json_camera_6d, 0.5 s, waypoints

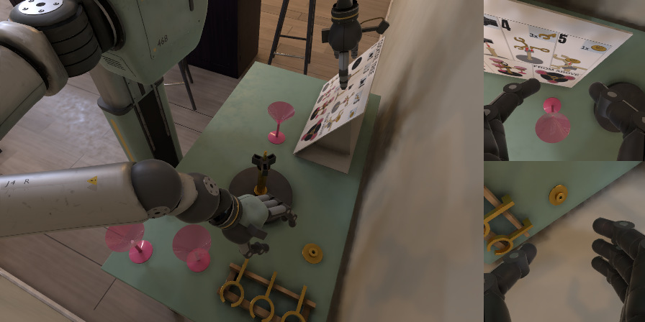R 66 149 577, 59 40 70, 54 -84 3, 58, tips 0 -39 145, 23 37 147, 0 37 147, -23 37 147. L 278 -231 745, 24 70 67, -28 71 -64, 50, tips 0 35 145, 23 -99 132, 0 -33 146, -23 -102 129. Base. Camera 761, 1 -60 -80
{"right": {"position": [0.066, 0.149, 0.577], "rotation": [-0.599, -0.361, 0.714, 0.540, -0.841, 0.028], "gripper": 0.058, "thumb": [0.000, -0.039, 0.145], "index": [0.023, 0.037, 0.147], "middle": [0.000, 0.037, 0.147], "ring": [-0.023, 0.037, 0.147]}, "left": {"position": [0.278, -0.231, 0.745], "rotation": [0.928, 0.033, -0.372, -0.283, 0.715, -0.640], "gripper": 0.050, "thumb": [0.000, 0.035, 0.145], "index": [0.023, -0.099, 0.132], "middle": [0.000, -0.033, 0.146], "ring": [-0.023, -0.102, 0.129]}, "base": [0.000, 0.000, 0.000]}

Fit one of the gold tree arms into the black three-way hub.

{"right": {"position": [0.066, 0.149, 0.587], "rotation": [-0.357, -0.666, 0.655, 0.826, -0.553, -0.112], "gripper": 0.058, "thumb": [0.000, -0.038, 0.145], "index": [0.023, 0.036, 0.146], "middle": [0.000, 0.036, 0.146], "ring": [-0.023, 0.036, 0.146]}, "left": {"position": [0.278, -0.231, 0.745], "rotation": [0.928, 0.033, -0.372, -0.283, 0.714, -0.640], "gripper": 0.050, "thumb": [0.000, 0.035, 0.145], "index": [0.023, -0.103, 0.128], "middle": [0.000, -0.033, 0.146], "ring": [-0.023, -0.102, 0.129]}, "base": [0.000, 0.000, 0.000]}
